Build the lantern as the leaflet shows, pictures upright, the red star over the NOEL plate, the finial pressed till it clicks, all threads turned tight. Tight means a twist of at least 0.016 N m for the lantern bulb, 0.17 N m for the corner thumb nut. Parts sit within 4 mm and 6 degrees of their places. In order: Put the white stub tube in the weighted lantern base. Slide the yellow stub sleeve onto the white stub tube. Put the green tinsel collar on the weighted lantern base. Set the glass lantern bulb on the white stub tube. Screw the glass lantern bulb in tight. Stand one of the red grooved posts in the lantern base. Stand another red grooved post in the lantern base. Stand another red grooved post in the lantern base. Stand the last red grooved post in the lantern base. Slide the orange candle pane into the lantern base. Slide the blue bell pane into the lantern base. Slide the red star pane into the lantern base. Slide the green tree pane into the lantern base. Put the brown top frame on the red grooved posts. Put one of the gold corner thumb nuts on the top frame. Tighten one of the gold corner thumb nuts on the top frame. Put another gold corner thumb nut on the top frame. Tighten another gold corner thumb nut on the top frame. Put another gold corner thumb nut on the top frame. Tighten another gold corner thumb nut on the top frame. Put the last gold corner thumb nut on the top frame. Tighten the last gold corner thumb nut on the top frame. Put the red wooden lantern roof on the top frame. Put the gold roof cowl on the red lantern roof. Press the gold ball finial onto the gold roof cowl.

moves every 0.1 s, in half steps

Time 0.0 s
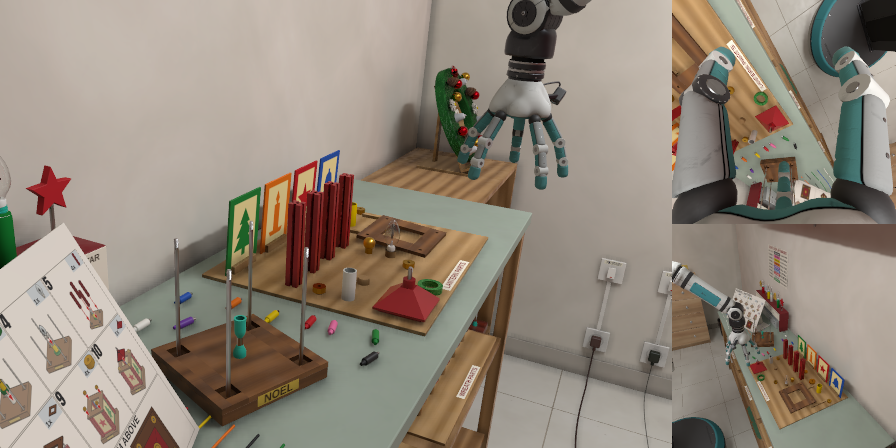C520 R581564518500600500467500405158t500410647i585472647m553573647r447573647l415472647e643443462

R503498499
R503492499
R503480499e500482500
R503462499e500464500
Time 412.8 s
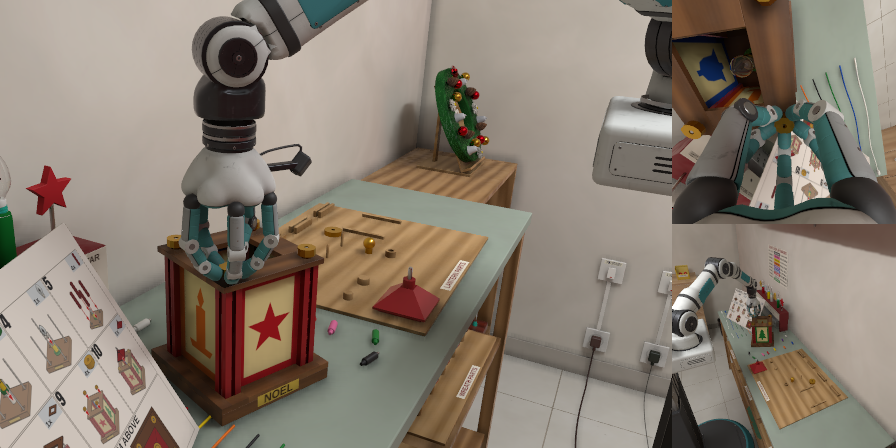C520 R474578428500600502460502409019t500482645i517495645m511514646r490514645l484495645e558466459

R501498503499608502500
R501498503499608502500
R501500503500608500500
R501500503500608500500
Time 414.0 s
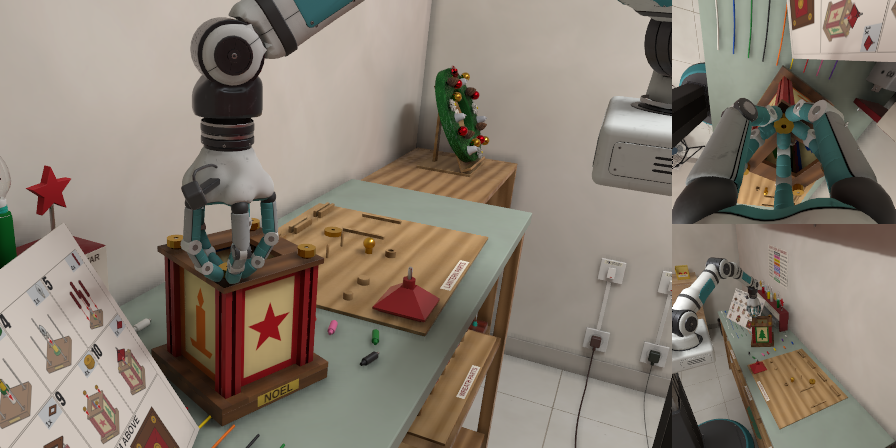C520 R474578428502600499468502595019t500482645i516494645m510514645r490514645l484495645e558466460

R505498503500608500500
R503498502500606500500
R503500502500606500500
R503498502502604501500
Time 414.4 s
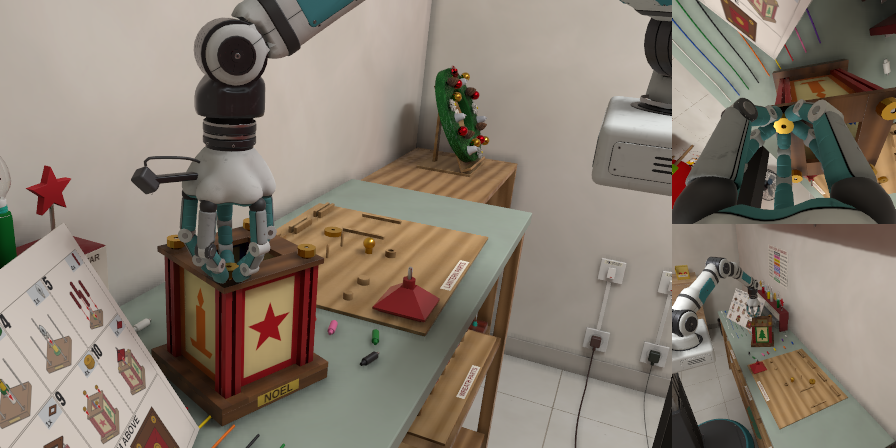C520 R474578428500600498545502589019t500482645i516494645m510514645r490514645l483495645e558466460

R503498502502604501500
R503500502499596502500
R503498502499560502500
R503498502500522500500t499513493i482507489l520505488
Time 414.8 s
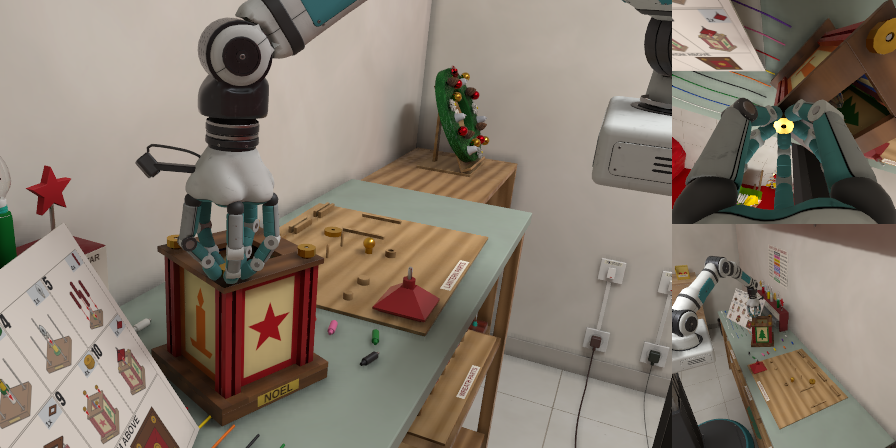C520 R474578428499600499585502553019t500482645i516494645m510514645r490514645l483495645e559465460

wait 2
Rt499510495i486505492m489489492r510489492l516504491
Rt500503499i495502498m496496498r504496498l506502498
Rt500500499i500499500m500501500r500501500l500501500
R503496502500498500500t500500499l499500500
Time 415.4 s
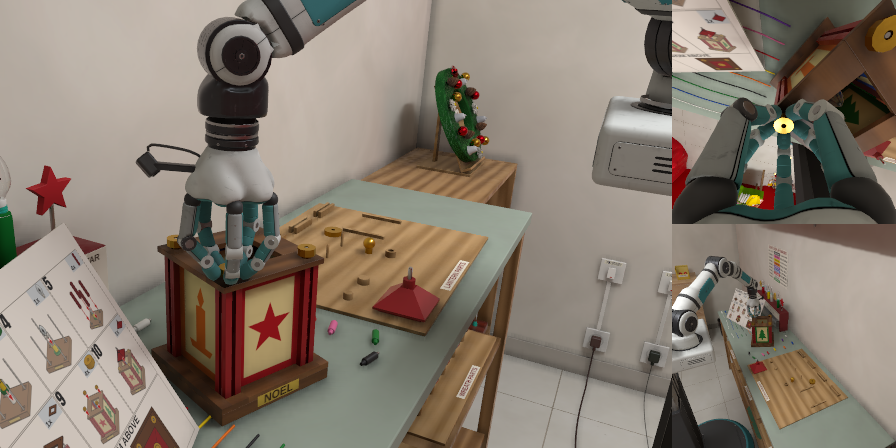C520 R474578428499600499585502553022t500481646i517494646m511515646r489515646l482495646e559465460

R503496502500492500500t500500499i500500499m500501499r500501499
R502494501500482500500t500500499i501500499m500501499l499500499
R503494499499450502500t500497500i503500500m502502500r499502500l498500500
R504494500501416503500t500496500i504499500m502503500r498503500l496499499
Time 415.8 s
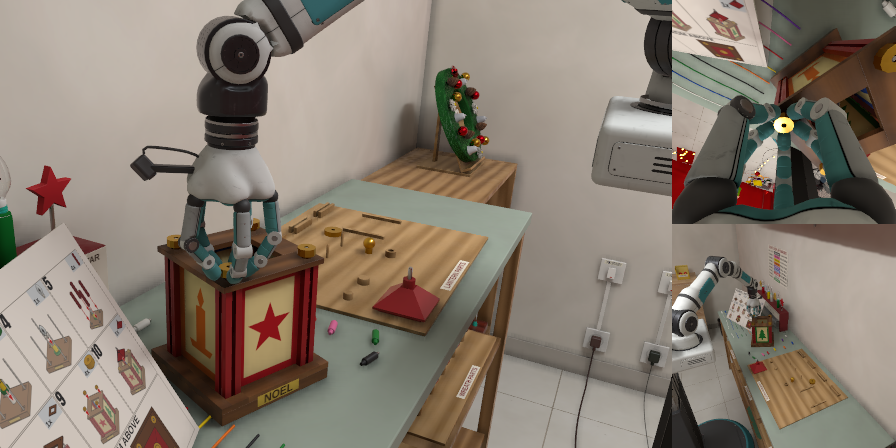C520 R474577428499600498568502573026t500479645i520494646m512517645r488517645l480494646e559465460

R503496502502398501500t500497500r498503500
R502496501502394501500t500498500i503499500m502503500l497499500
R502498501502394501500t500498501i503499501m502502501r498502501l498499501
R503496499501396503500m502502501l498499501
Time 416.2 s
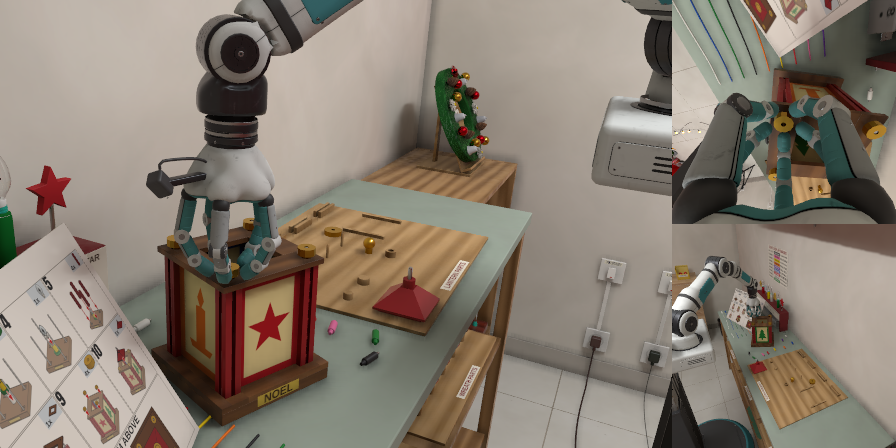C520 R474577428499600499506501600032t500476645i523493646m514519646r486519645l477493646e559465460

R504496500500396500500t500498501r499502501
R503496502502394501500
R503498502502394501500i501500500
R503498499500396500500
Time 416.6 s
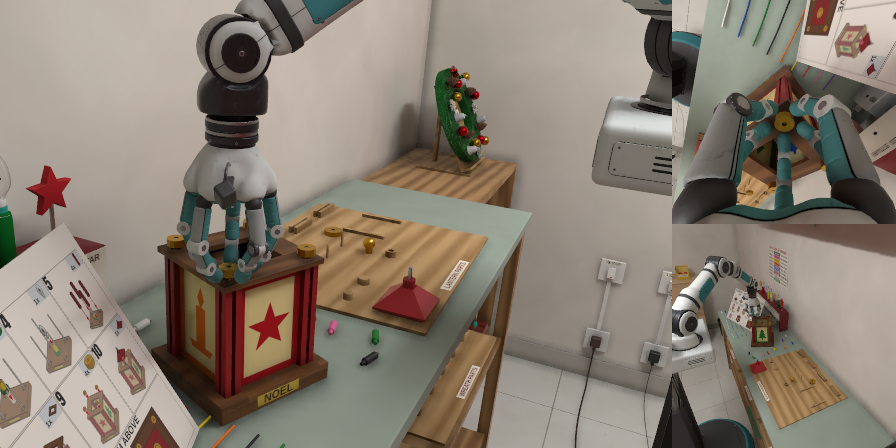C520 R474577428499600499427500569035t500474646i524492646m515520646r485521646l476492646e559464460

R502496501500396500500r499500500
R503496502502394501500
R503496502502394501500m500501500
R504498500500396500500
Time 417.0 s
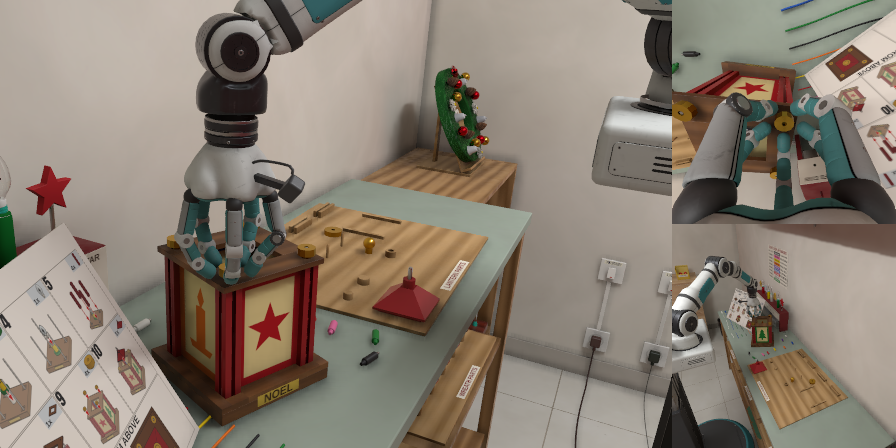C520 R474577428499600500400499508035t500474646i525492646m515520646r485521646l476492646e559465460

R502498501500396500500
R503498502500396500500
R503496502502394501500
R503496502501394503500
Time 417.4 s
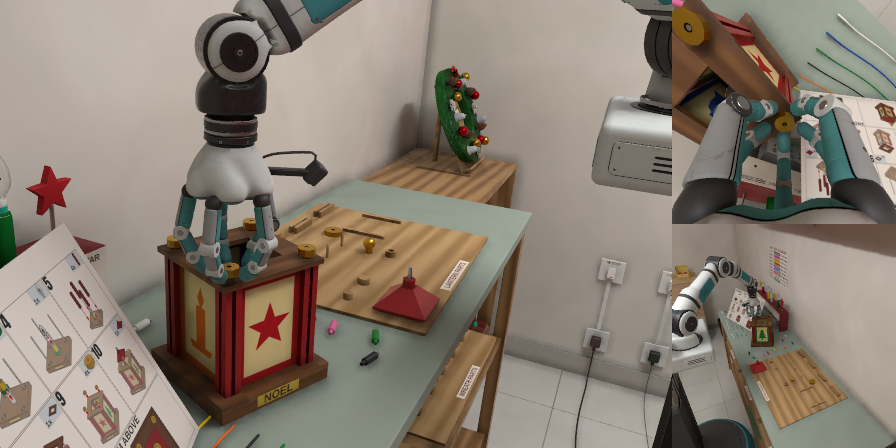C520 R474577428500600500430499428036t500474646i525492646m515521646r485521646l476492646e559465460

R503496499500396500500
R503496499500396500500
R502498501500394500500
R503496502502394501500
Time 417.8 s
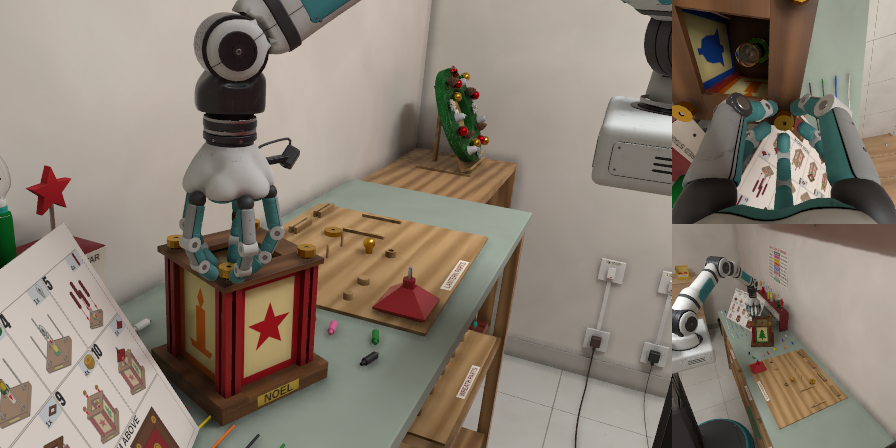C520 R474576428500600499501499400036t500474646i525492646m515521646r485521646l476492646e559465460

R503498502502396501500
R504498500500396500500
R503500502500394500500
R502500501499394502500
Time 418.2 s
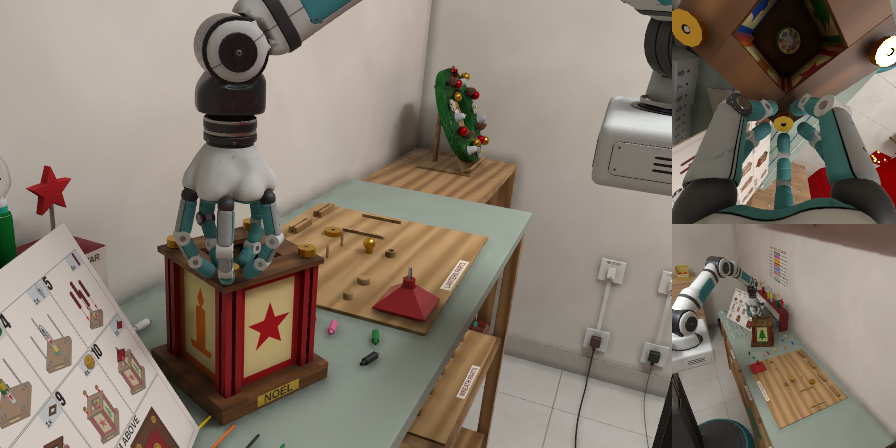C520 R474577428500600500571500429036t500474646i525492646m515521646r485521646l476492646e558465460

R502500501500396500500
R503500502500396500500
R504498500500394500500
R503496499499404502500
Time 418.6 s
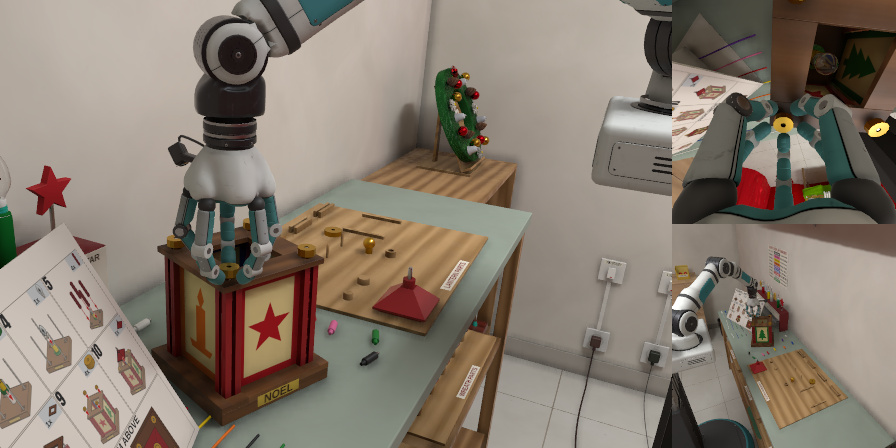C520 R474577428500600500600500499036t500474646i525492646m515521646r485521646l476492646e558465459

R502496501499442502500
hold
hold
hold
Rt500503500i497501500m499497500r502498500l503501500
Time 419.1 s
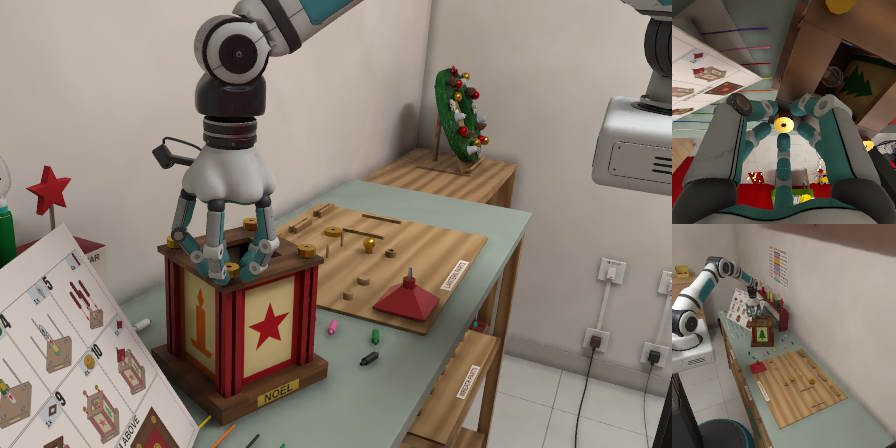C520 R474577428500600500599500515036t500474646i525492646m515521646r485521646l476492646e558465460

Rt500505500i496501500m496494500r504495500l504501500
R504498500500502500500i496501500m498496500r503497500
R504498500500506500500t500505500i495501500m497496500r503496500l504501500
R503498502500520500500t500505500i495501500m497496500r503496500l504501500
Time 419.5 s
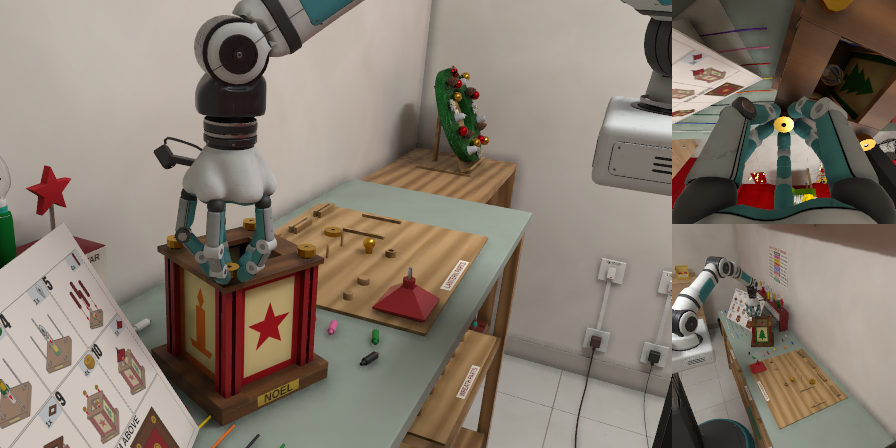C520 R474577428500600500599500511025t500480647i520493647m512516646r488517646l480494646e558465460

R502498501500540500500i495502500l504501500
R503498502500570500500t500502498i496501498m498497498r502497498l503501498
R503498502500596500500t500508495i489504493m493490493r507490493l511503494
R503498502500606500500t500513492i483506488m488485488r511484488l517505489
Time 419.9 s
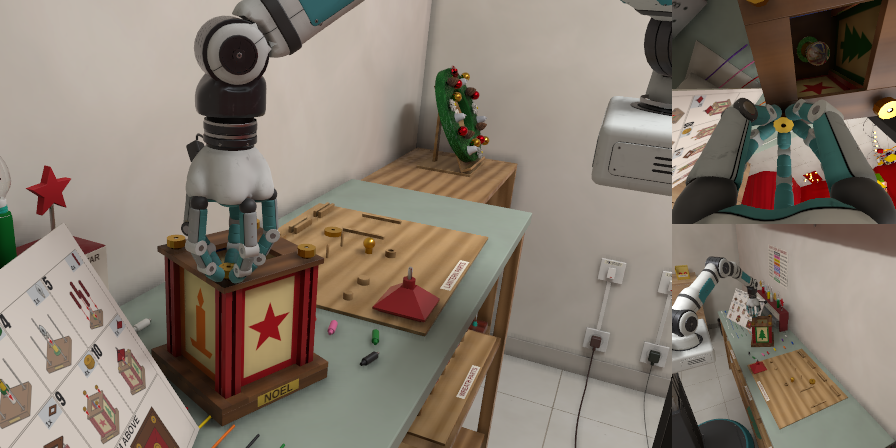C520 R474577428500600500590500456020t500482646i516494646m511514646r490515646l482495646e558465460

R502498501500608500500t500514492i482507488m487485488r512483488l519506488
R502496501500608500500t500514492m487485488r511483488l519505488
R502496501500608500500
R502496501500606500500l519504489
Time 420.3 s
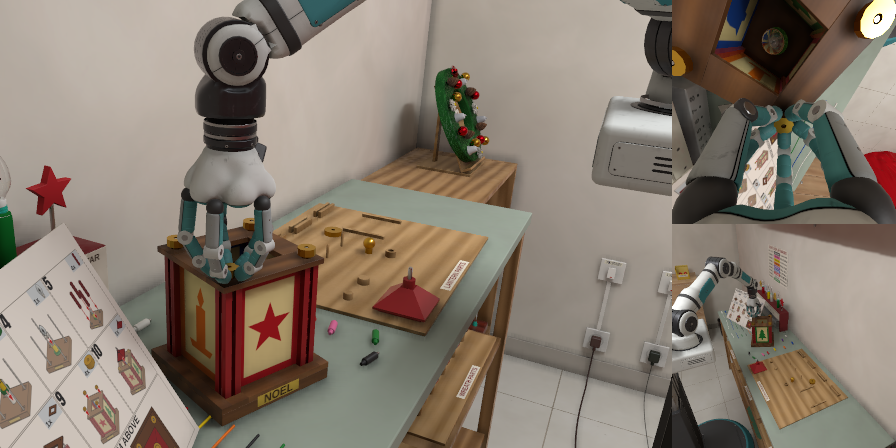C520 R474578428500600500532500405019t500483645i516494645m511513645r490514646l483495645e558465460

R502496501500606500500
R502496501500608500500
R502496501500608500500
R502496501500608500500
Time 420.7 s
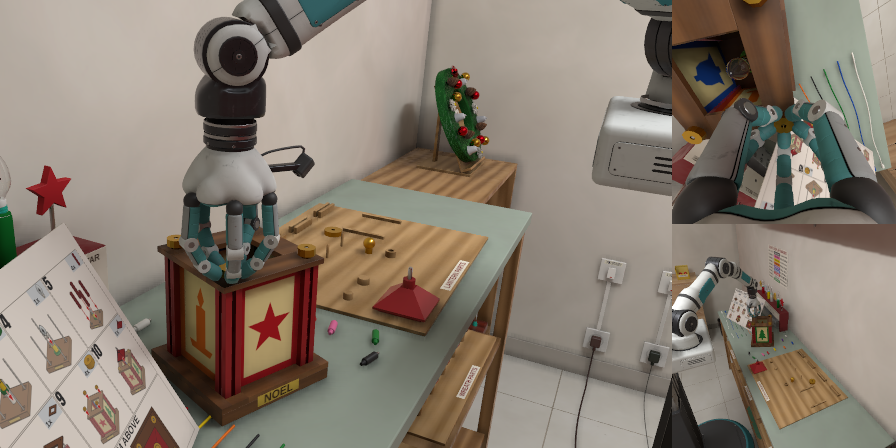C520 R474578428500600500455500411019t500483645i516494645m511513645r490514645l483495645e558466459

R503496502500608500500m486486488l519503489
R503496502500608500500
R503496502500608500500
R503496502500608500500
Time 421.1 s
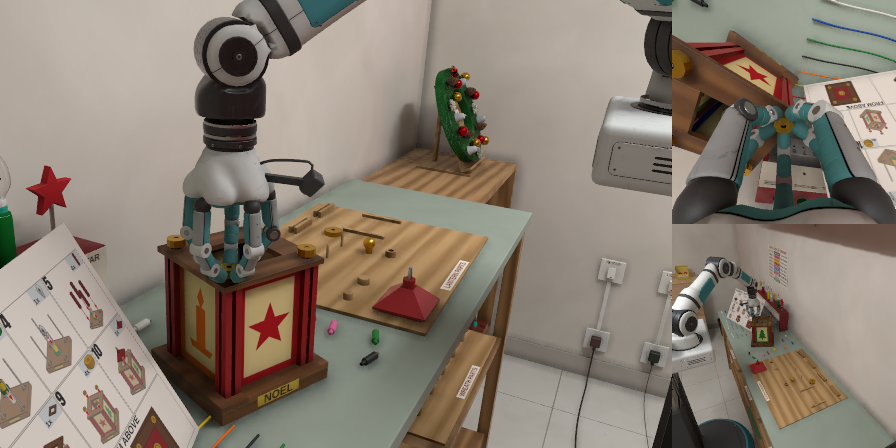C520 R474578428500600500404500470019t500483645i516494645m511513645r489514645l483495645e558465459

R503496502500608500500
R503496502500608500500
R503496502500608500500
R503496502500606500500
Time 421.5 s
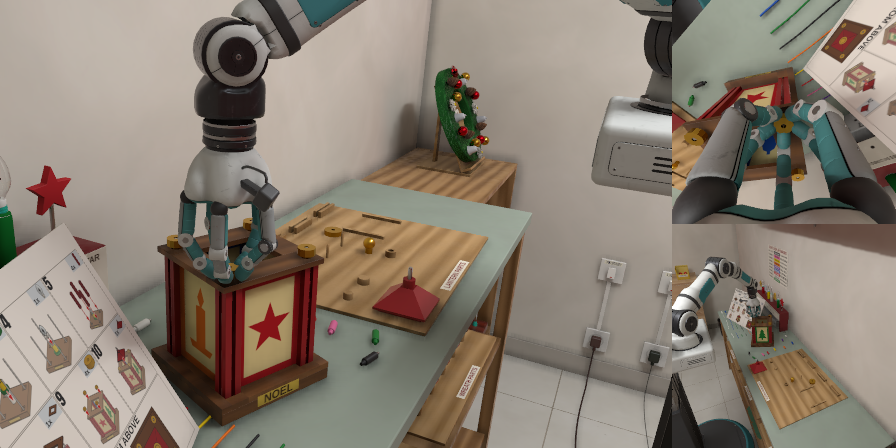C520 R474578428500600500412500548019t500483645i516494645m511513645r489514645l483495645e558466459

R503496502500606500500
R503496502500608500500
R503496502500608500500
R503496502499608502500
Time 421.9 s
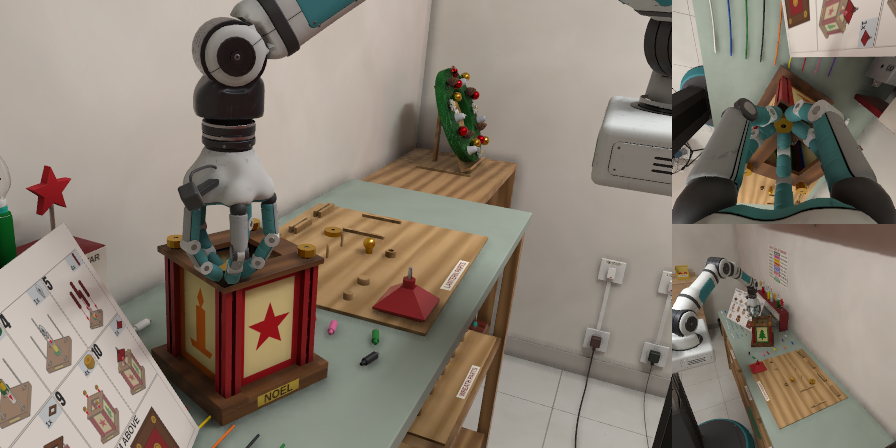C520 R474578428500600500472500596019t500482645i516494645m510513645r489514645l483495645e558466459

R503496502499608502500i484507490m485486488r512483487
R503496502500608500500
R504496500500608500500
R504496500500608500500
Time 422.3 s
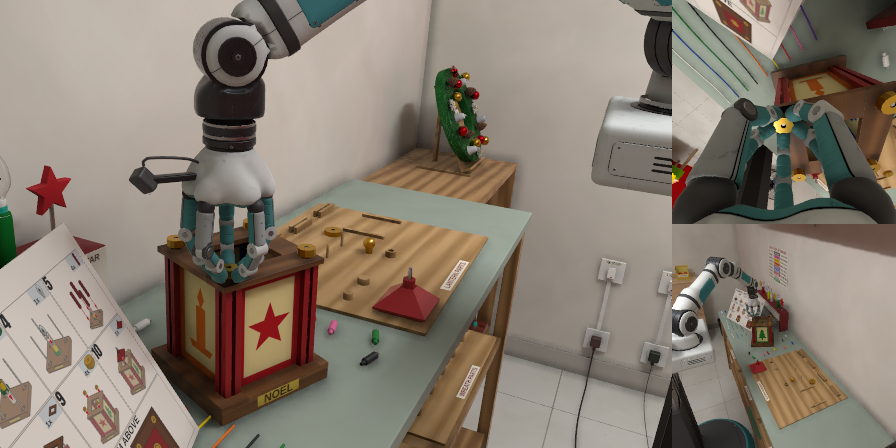C520 R474578428500600500550500587019t500482645i516495645m510514645r489514645l483494645e558466459

R504496500500608500500
R504496500500588500500
R504496500500546500500
hold
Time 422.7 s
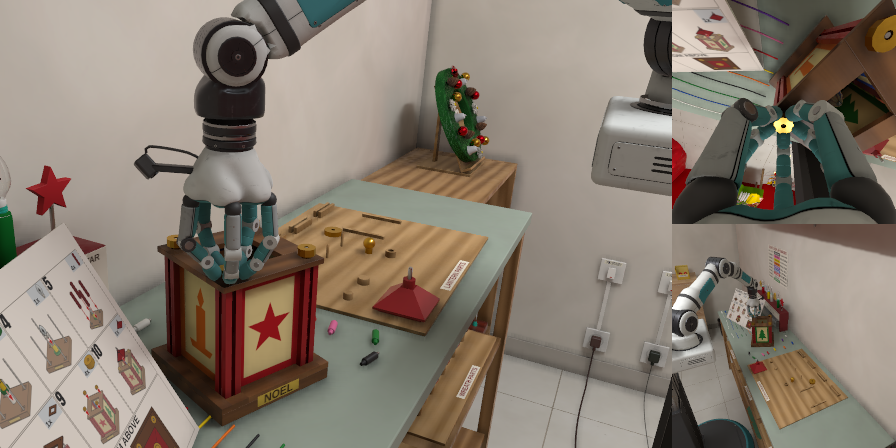C520 R474578428500600500585500552019t500482645i516495645m510514645r489514645l483494645e558466459

hold
Rt500511494i487504492m488489490r511487490l515504491
Rt500504498i495502497m495495497r504495497l506502497
R504494500t500499500i501500500m501500500r499500500l499500500
R504494500500496500500
R503492502500492500500m500501500r499501500
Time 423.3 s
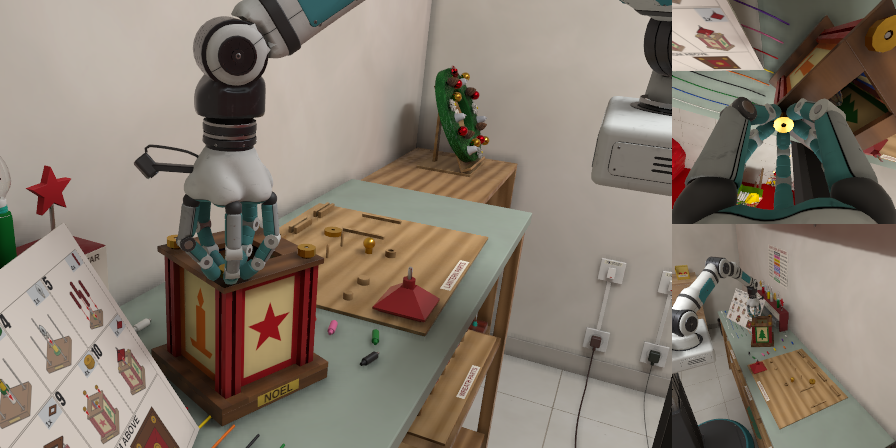C520 R474577428501600500584500554023t500480646i518494646m512515646r488515646l482494646e558466459

R502492501500482500500t500500499i500500499l499500499
R502494501499448502500t500498499i501499499m501502499r499502499l498499499
R503496502499414502500t500496499i503499499m502503499r498503499l496498500
R503496502500398500500i504498500m502503499l497499501
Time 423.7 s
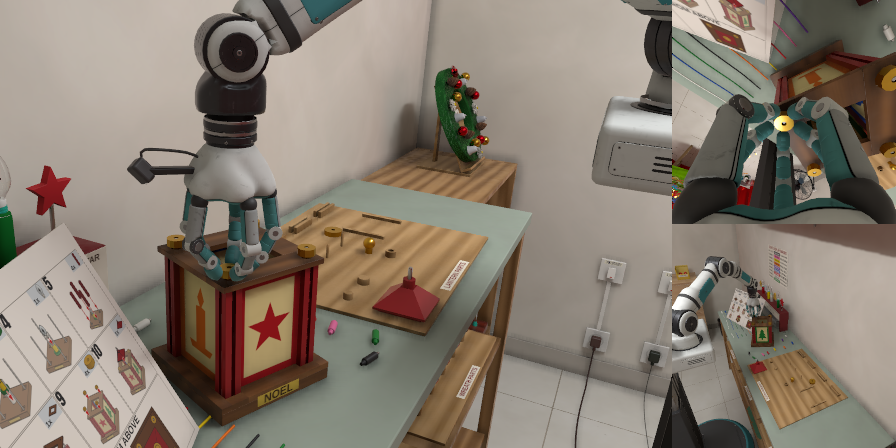C520 R474577428500600500552500585028t500478645i520494645m512517645r487517645l479493645e559465460

R503498502500396500500t500498501r498503501
R503498499500396500500t500498501i503499501m502502501r499503501l498500501
R502496501500396500500m502502501l498500501
R503498502500394500500t500498501i502500501
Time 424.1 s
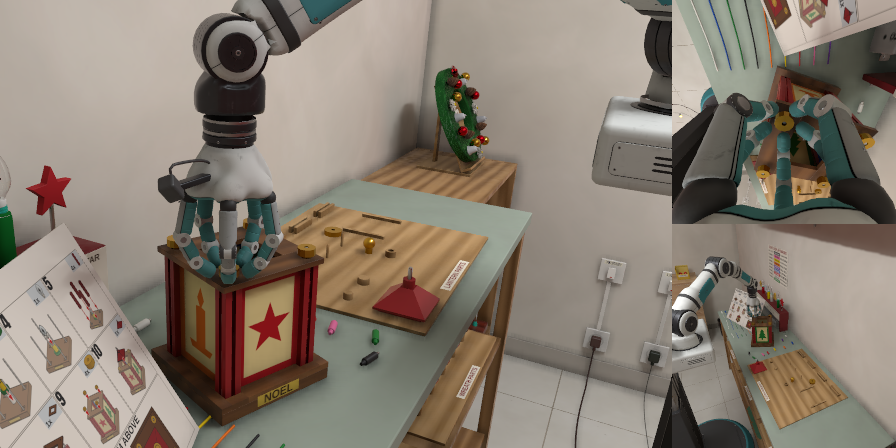C520 R474577428500600500478500598033t500475646i523492646m514520646r485520646l477492646e558465459

R503498502500394500500m501502501r499501501l498500501
R503496502500396500500
R502496501500396500500i501499501
R502496501500394500500
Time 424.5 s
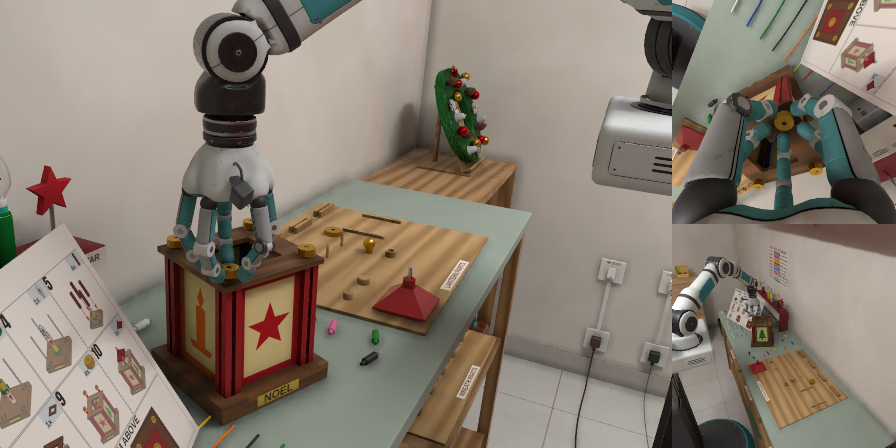C520 R474577428500600500416500554036t500474647i525492647m515521646r484521647l476492647e558465459

R504498500500394500500
R504498500500396500500
R502498501500396500500
R502496501500394500500
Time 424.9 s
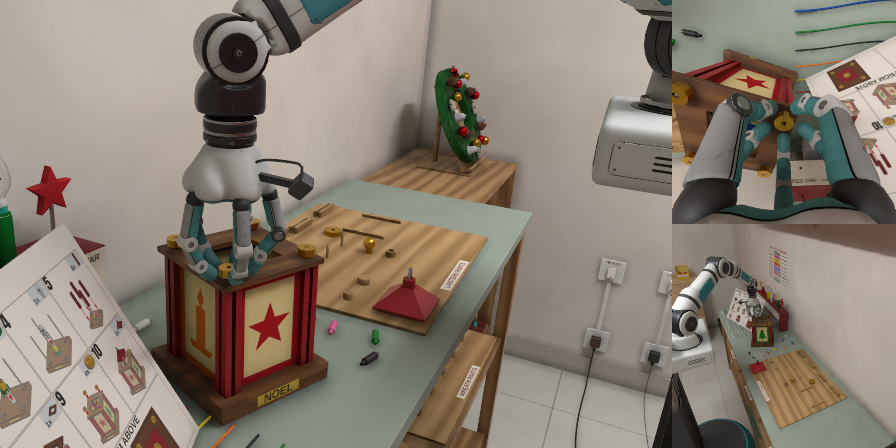C520 R474577428500600500402500479036t500474647i525492647m515521646r484521647l476492647e558465459

R503496502500394500500
R503496502500396500500
R503498502500396500500
R504498500500394500500
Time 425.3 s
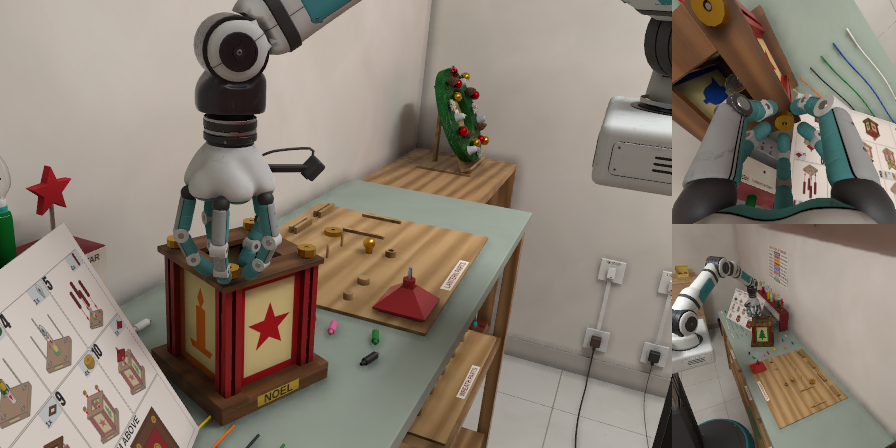C520 R474576428500600500437500422036t500474647i525492647m515521646r484521647l476492647e559465459

R504498500500394500500
R502496501500396500500
R502498501500396500500
R503498502500394500500
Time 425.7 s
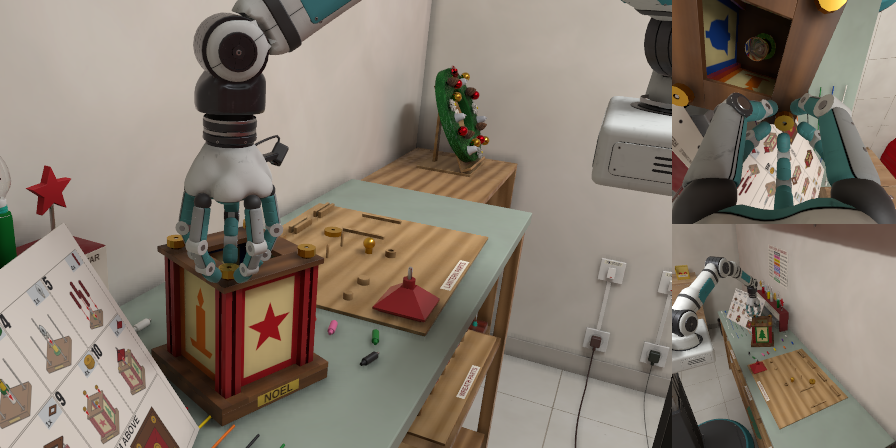C520 R474577428500600500520500402036t500474647i525492647m515521646r484521647l476492647e558465459

R504498500500394500500
R502498501500396500500
R502500501500396500500
R503502502500394500500
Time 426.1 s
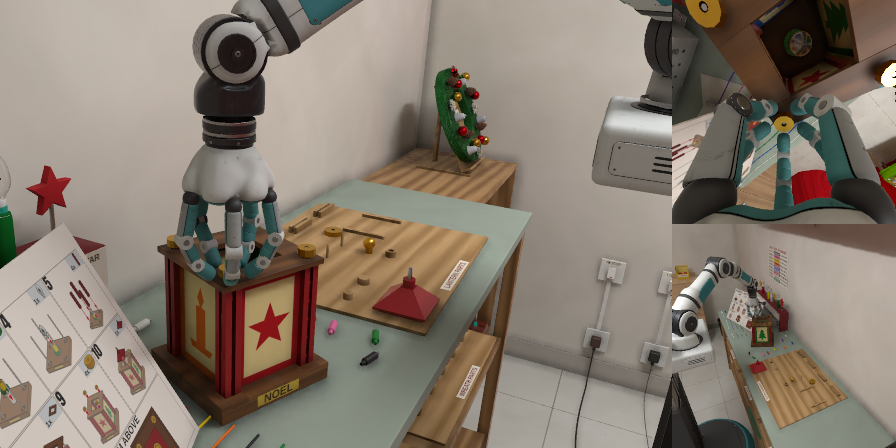C520 R474577428500600500583500444036t500474647i525492647m515521646r484521647l476492647e558465459

R504500500499394502500
R504498500499396502500
R502496501500406500500
R503498502500442500500
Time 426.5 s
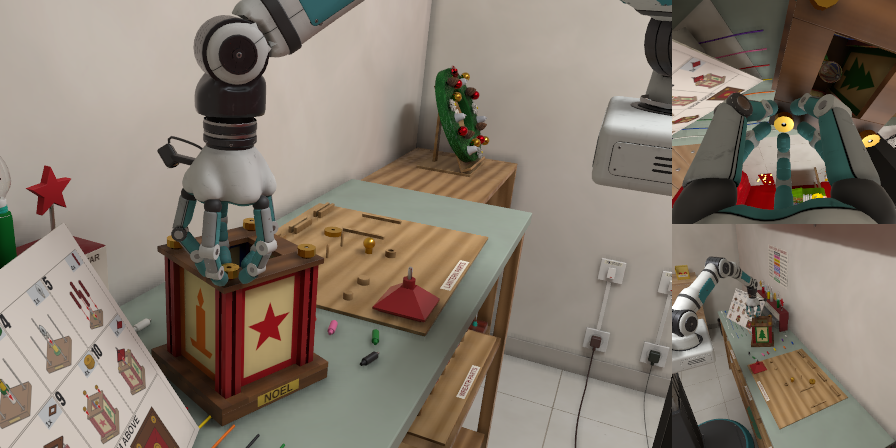C520 R474577428500600500599500511036t500474647i525492647m515521646r484521647l476492647e558465459

hold
hold
R502496501500500500500
hold
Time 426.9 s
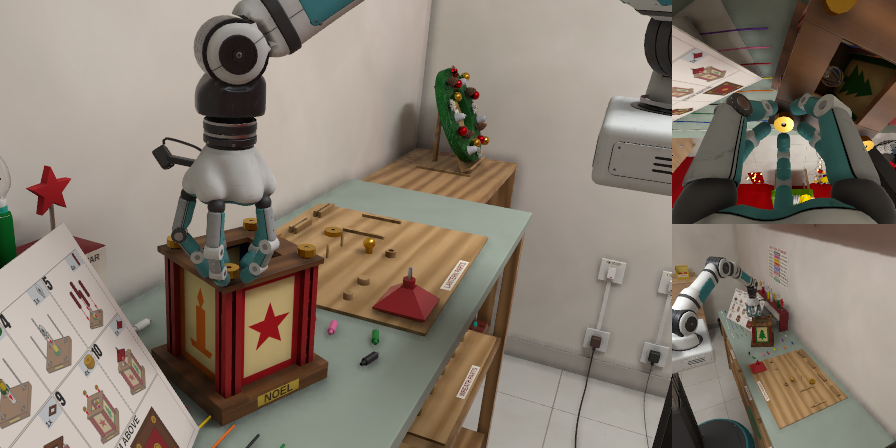C520 R474577428500600500599500515036t500474647i525492647m515521646r484521647l476492647e558465459

R503498502
Rt500502500i497501500m499498500r502498500l502500500
Rt500505500i495502500m497496500r504496500l505501500
R503498499500502500500t500505500i494502500
Rt500505500i494502500m497496500r503496500l505502500
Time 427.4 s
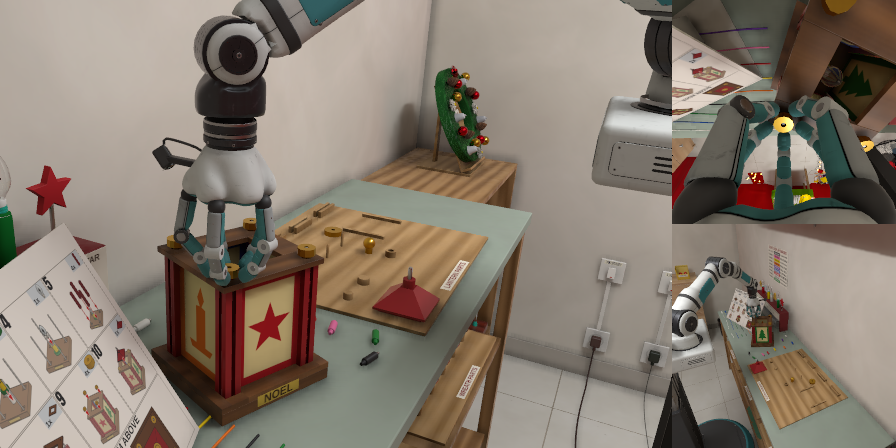C520 R474577428500600500599500515028t500478647i521493647m513518647r487518647l479493647e558465459

R503498502500506500500t500505500i494502500m497496500r503496500l505502500
R503498502500522500500t500503500i498501500m499498500r501498500l502501500
R503498502500544500500t500504498i493503496m497495497r504494497l507502497
R503498502500574500500t500508495i488504492m493491493r507489492l512503492
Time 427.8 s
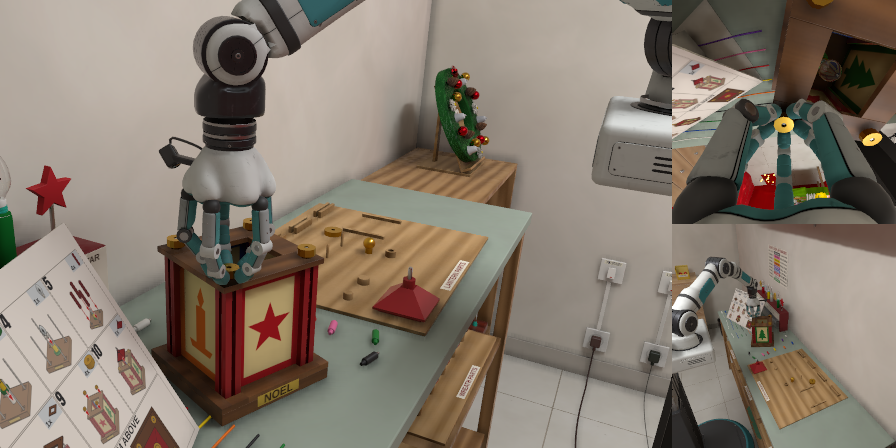C520 R474577428500600500600500498022t500481647i518494647m511515647r489516647l482495647e558466459

R503498502500596500500i487505492m493491493r508489492l513503492
R503498502500606500500t500510495i486505492m492490493r508488492l514504492
R503496502500608500500t500513493i482506489m489487491r511485489l518505489
R503496502502608501500t500514492i480507487m488485489r512483488l520505488
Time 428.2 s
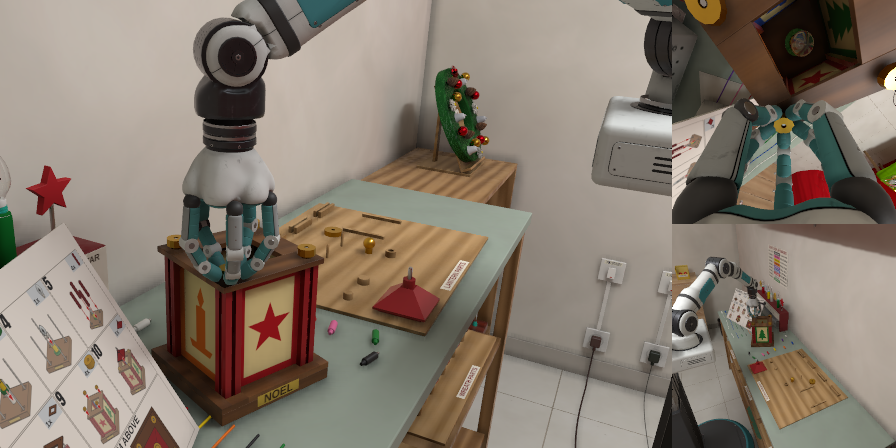C520 R474578428500600500572500430020t500482646i516494646m511514645r489514646l483495646e558466459

R503496502502608501500r513483487
R503496502500608500500
R503496502500608500500
R503496502500608500500
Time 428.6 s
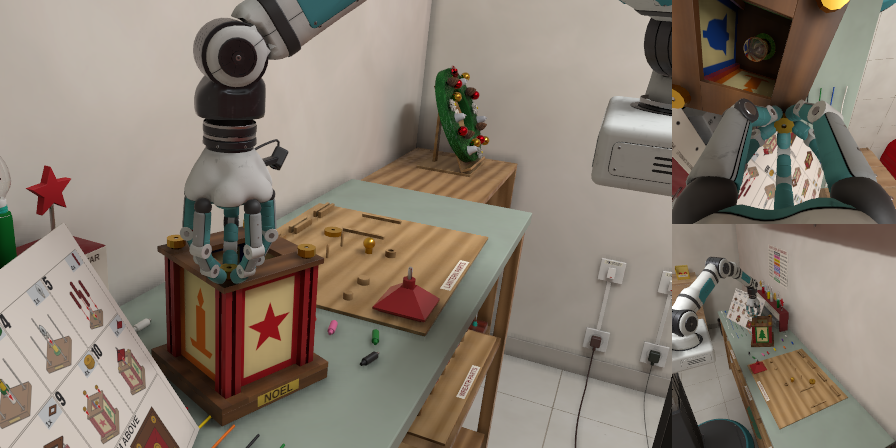C520 R474578428500600500500500400019t500483646i516495646m511514645r489514646l483495646e558466459

R503496502499606502500
R503496502499606502500
R503496502500608500500
R502496501500608500500
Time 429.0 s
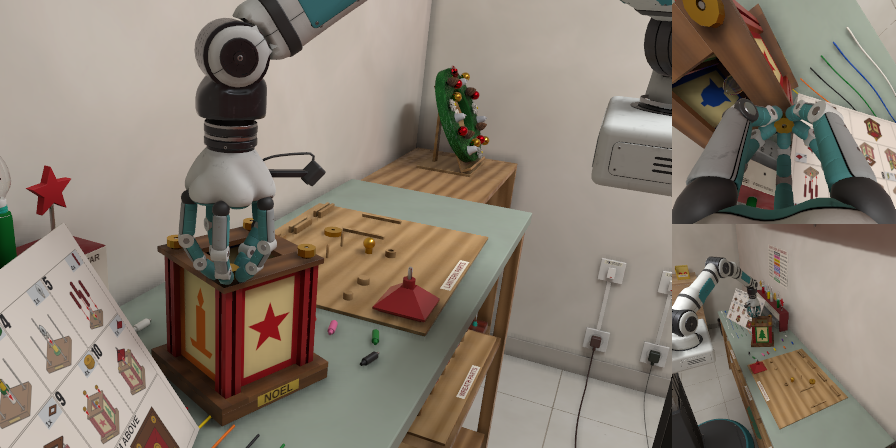C520 R474578428500600500429500430019t500483646i516495646m511514645r490514646l484495646e558465459

R503496502500608500500
R503496502500608500500
R503496502500608500500m487486489l520504488
R503496502500608500500
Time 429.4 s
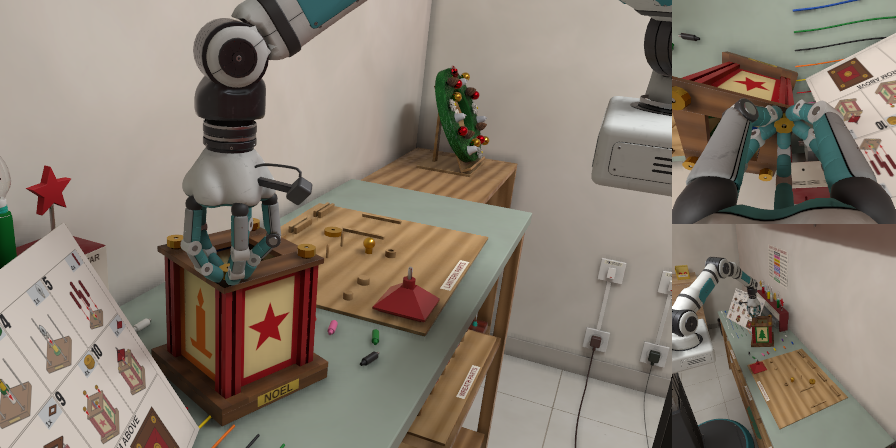C520 R474578428500600500400500492019t500483646i516495646m511514645r490514646l484495646e558466459

R503496502500608500500
R503496502499608502500
R503496502499608502500
R503496502500606500500
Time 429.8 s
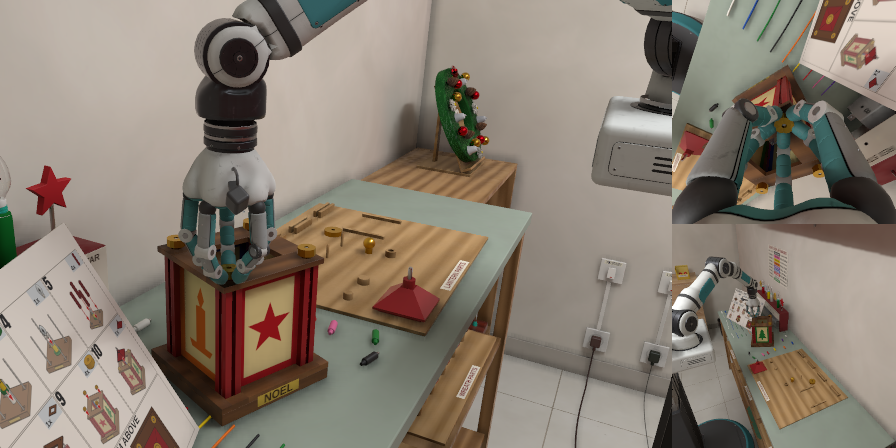C520 R474578428500600500432500573019t500483646i517495646m510514645r489514646l484494646e558465459

R503496502500606500500t500514492i479505487r514484487
R503496502500608500500
R503496502500608500500
R503496502500608500500
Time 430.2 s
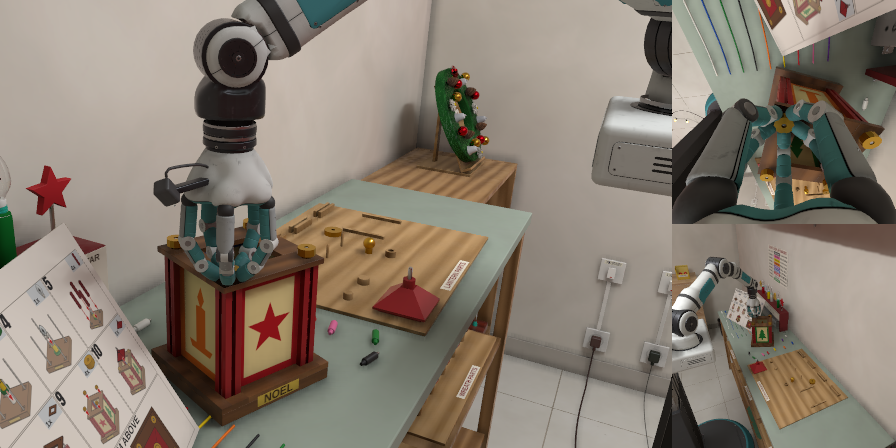C520 R474578428500600500504500600019t500482646i517495646m510514645r490514646l484494646e558466459

R503496502500608500500
R503496502500608500500i479505487l519506488
R503496502500608500500
R503496502502584501500
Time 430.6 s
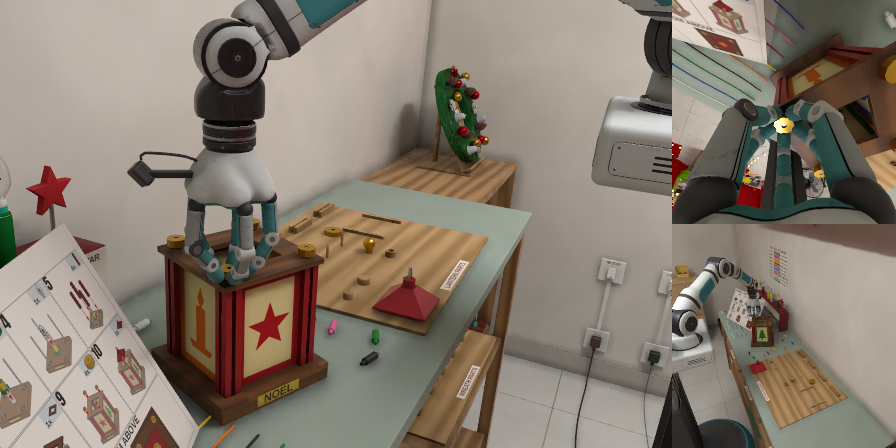C520 R474578428500600500567500574019t500482646i516495646m510514645r490514646l484495646e558466459

R503496502502542501500
hold
hold
Rt500511494i485504491m490490492r510488491l515503491
Rt500504498i495502497m497496497r504496497l505501497
